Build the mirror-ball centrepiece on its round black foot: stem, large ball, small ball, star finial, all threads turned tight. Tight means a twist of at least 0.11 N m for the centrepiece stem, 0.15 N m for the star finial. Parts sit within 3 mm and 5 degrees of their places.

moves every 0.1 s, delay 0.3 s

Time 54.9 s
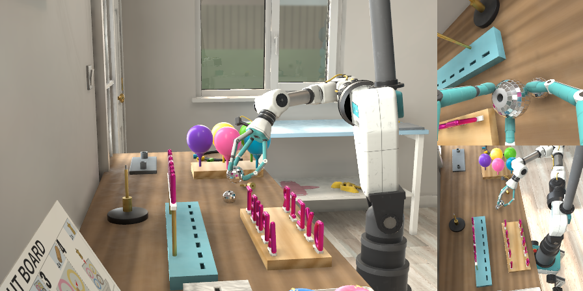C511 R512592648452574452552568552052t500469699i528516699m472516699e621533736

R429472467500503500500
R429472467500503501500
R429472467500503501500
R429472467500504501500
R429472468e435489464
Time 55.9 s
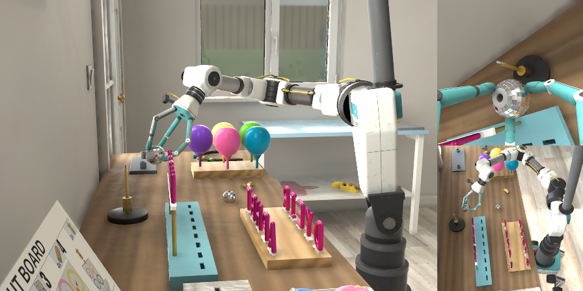C511 R452571623449574456557568547052t500469699i528516699m472516699e552534719

R481502491
hold
hold
R501499498500501501500
hold
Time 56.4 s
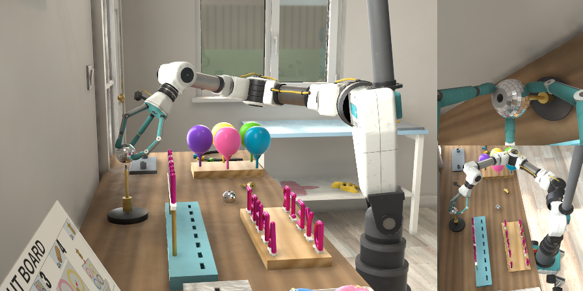C511 R435569615448574457557568546052t500469699i528516699m472516699e537532706

hold
R501498499
R501499499
R501505500
R502513500
R502525500
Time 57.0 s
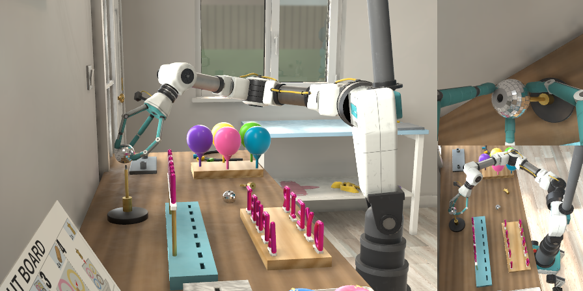C511 R434569615447573457557568545052t500469699i528516699m472516699e537532706

R501535500
R501543499
R501545499t500506499i490493498m513495498
R501543499
R501538500e503516501
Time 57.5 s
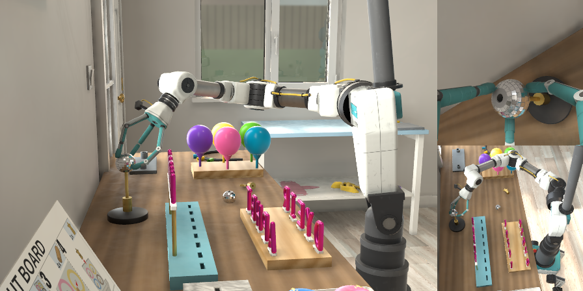C511 R434577615447573457557568545052t500469699i528517699m471516699e537536706

R500528499
R500520499
R500511499
hold
hold
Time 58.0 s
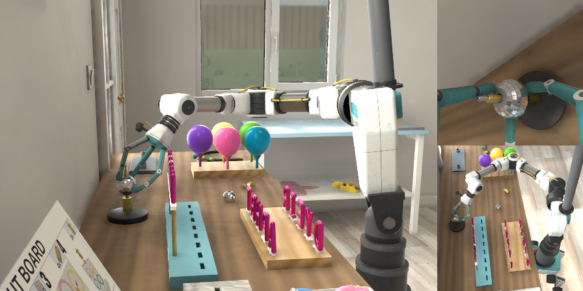C511 R435593615447573457557568545052t500468699i528516699m471516699e538543707

hold
R501499499
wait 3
R501499499500500500500
hold
Ri490494498m512494497
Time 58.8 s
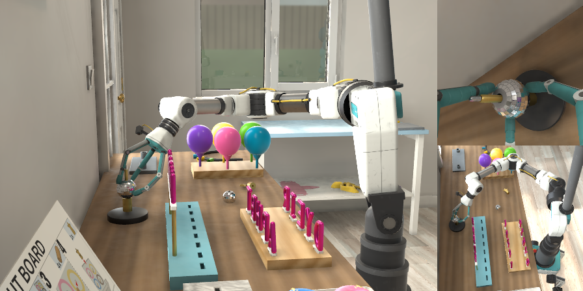C511 R435595615447573458558568546052t500468699i528516699m472516699e538544707

hold
Ri490495498m511494497
Rt500503500i495498499m505497499
Rt500499500i501500500m500501500
Ri501500500m499501500
Rt500499500i502501500m499501500
Rt500498500i502501500m499501500
Rt500497500i503502500m498501500
Rt500492500i506504500m494504500
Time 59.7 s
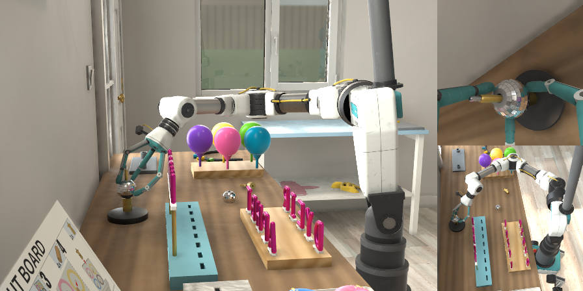C511 R435595615447574458558568546055t500466699i529517699m470517699e538544707

Rm494503500
hold
hold
R501488499
R501472499
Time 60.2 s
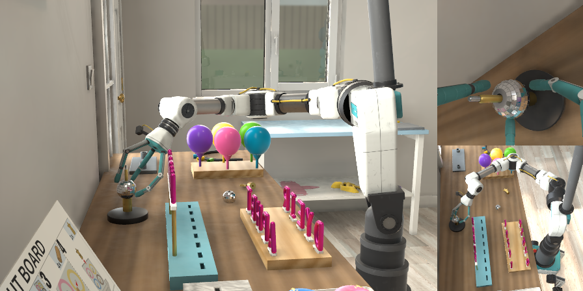C511 R435595615447573457558568545069t500459699i535520699m465521699e538544707

R505451500500502499500
R512436502501506496500
R524429505501514492500
R538431508502522487500
R549435511502530484500e505444499
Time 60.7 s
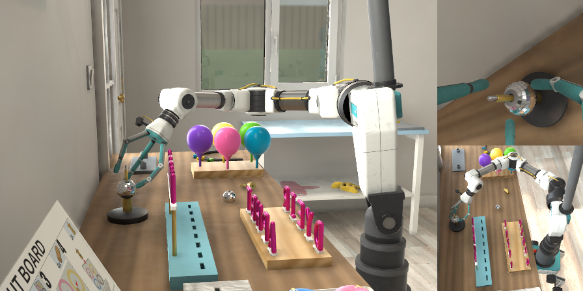C511 R435586616447574458558568545071t500458699i536521699m463521699e538541707

R555438513503534483500
R558445514504538484500
R561456515504541486500
R563474516505543488500
R564492516506545491500
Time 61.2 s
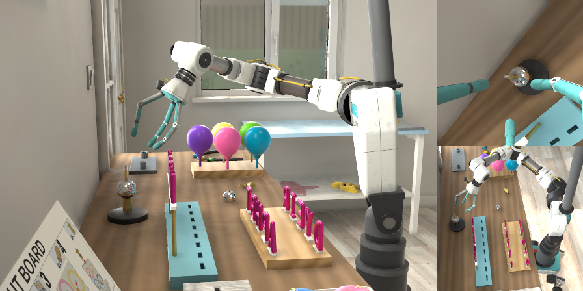C511 R452560621450584478582554521071t500458699i536521699m463521699e539521707

R564513516507545494500
R562531515508544497500e497484489
R559545514508542500500e497482487
R556554513508539502500e495480482
R552560513508536504500e491484479
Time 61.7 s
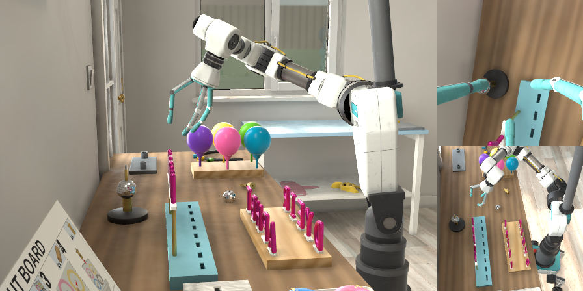C511 R478554630459590511586543471071t500458699i536521699m463521699e541505703

R549565512508533505500e486486473
R545567512508531507500e478498468
R544567511508529508500e474501462
R539560510507525508500e474505461
R532550508506521508500
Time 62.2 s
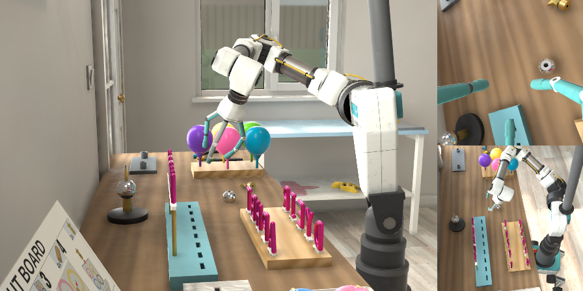C511 R500578638468586541559551437071t500458699i536521699m463521699e538497695

R522534505504514506500
R513518503503508503500
R506507501
hold
hold
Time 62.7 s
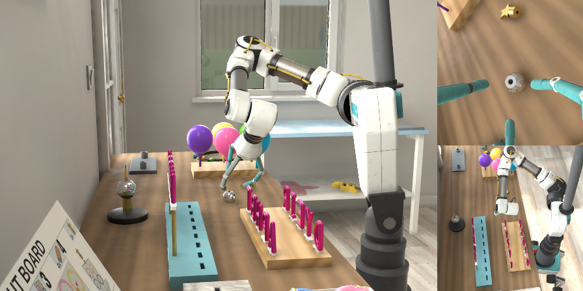C511 R513599643474578557532563429071t500458699i536521699m463521699e527499680

hold
R498508505t500503500i497498500m503499500
R496517512t500505500i496498500m504498500
R493524518i496498500m504498500
R492526520t500504500i496498500m504498500
R492524518t500500501i499499500m501499500
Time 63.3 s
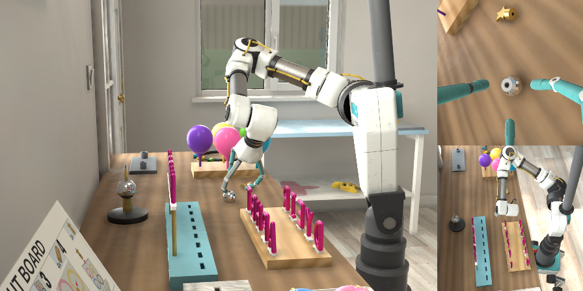C511 R514601644475578558531563429068t500459699i535520699m465520699e526501678

R494521515t500505499i494496499m506496499
R497514509t500502500i499499500m502499500
R499507505t500503500i497498500m503498500
Rt500507499i492496499m508496499
Rt500501500i501500500m500500501
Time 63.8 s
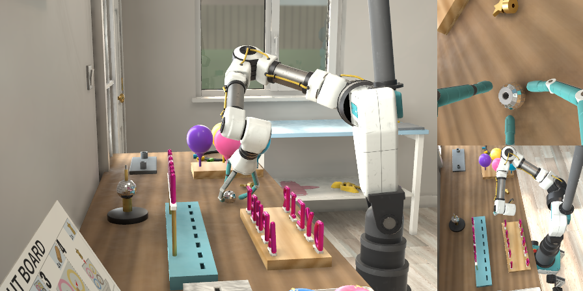C511 R511611652476578558531563429055t500465699i529517699m471517699e526507684

Ri503502501m498501501
Rt500496501i505503501
Rt500505501i494497501m505497500
Rt500511500i490494500m505497499
Rt500505500i495497500m505497500
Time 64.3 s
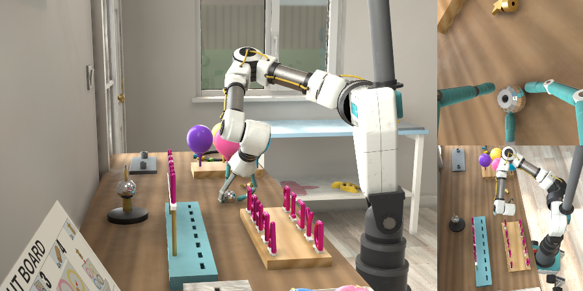C511 R510613653475578558531563429052t500467699i529516699m472516700e527508685

Rt500505500m501500500
Rt500503499i494497498m506497498
Rt500507498i490494497m510494497
Rt500504499i491495498m508495498
Rt500504499i492496498
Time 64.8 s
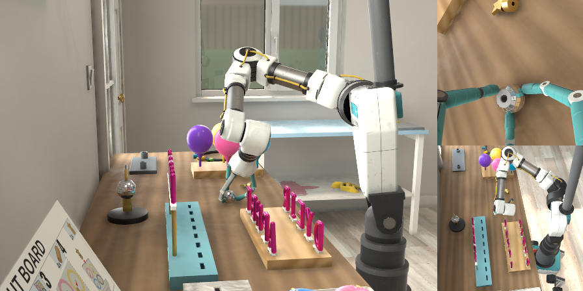C511 R510613653475578558531563429040t500475700i523513700m476514700e527508685

R498489497499498500500i493496498e505491503
R493473495499495500500e512478508
R481459490498487499500
R466451483497477498500
R453453476497468498500
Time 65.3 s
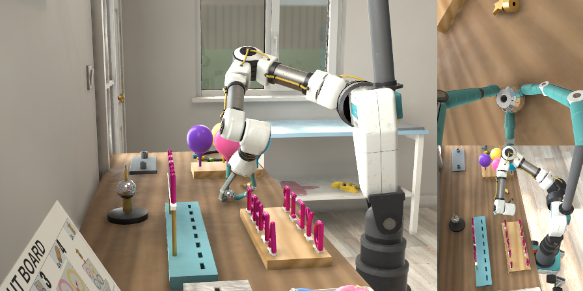C511 R510611652475578558531563429038t500475699i522512699m476513699e527508685

R442458473497462498500e525479521
R437461471498458499500e524484521
R435462470499456500500e522489520
R434462470500456501500t500506498i492496498m509496498
R433463470501455501500i491495497m510495497
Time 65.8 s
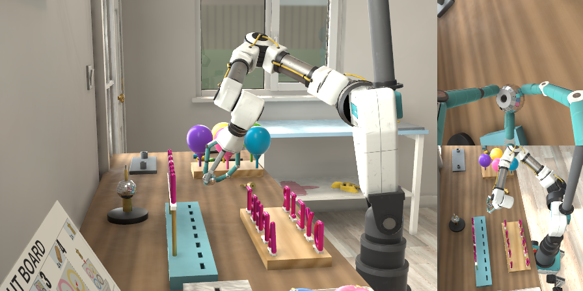C511 R492594643459581541558558443038t500475699i522512699m476513699e535496691

R432463471500455501500t500507498i490495497m511494497
R432463471500455502500
R432465471499456503500e500520513
R431468471499457504500e493524507
R437476473498463505500
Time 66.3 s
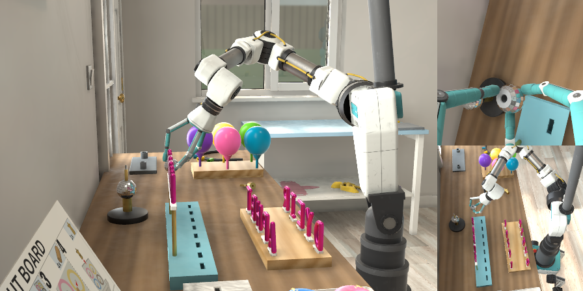C511 R464580629443582510581558487038t500476699i522512699m477513699e542494698

R446488477498472506500
R462497483498482505500
R479501490
hold
hold
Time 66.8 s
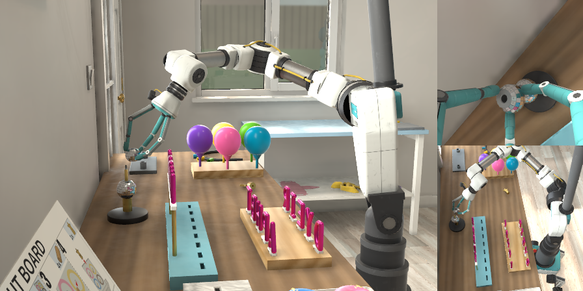C511 R438570617443579478574561527038t500476699i522512699m477513699e539503699

hold
hold
hold
hold
R502499498
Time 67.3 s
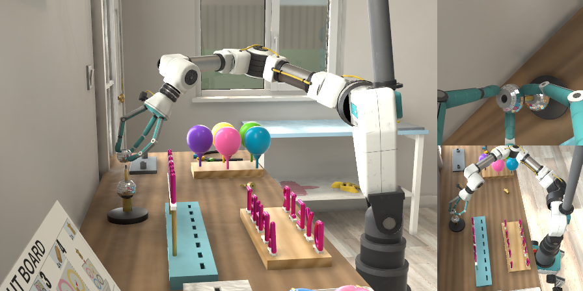C511 R434570615442578475571563531038t500476699i522512699m477513699e536506698

R502500498
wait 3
R502507500
R502516500
R502528501
R501534500
R501531499
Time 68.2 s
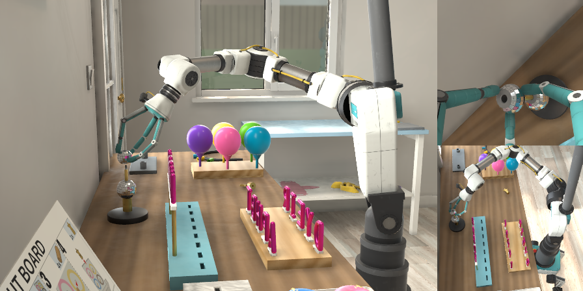C511 R434571615442578475571563531038t500476699i522512699m477513699e536506698

R501524499t500505499i491495498m509495498
R501513499t500504499i493496498m507496498
hold
hold
Rm508496498
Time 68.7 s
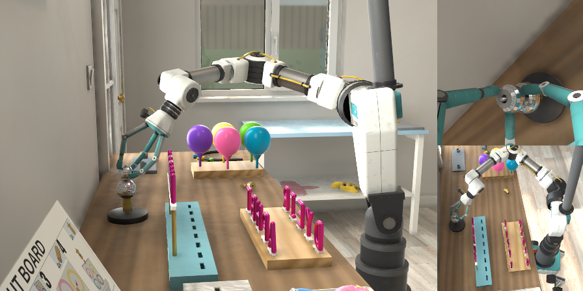C511 R435583615442578475571563531038t500476699i522512699m477513699e535512699

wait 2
Rt500502499i497498499m504498499
Rt500501500i500501500m500500501
Rt500499500i501501500m499501500
Rt500499500i501501500m499501500
Rt500498500i502501500m498501499
Rt500497500i503501500m498501500
Rt500493500i506504500m495503500
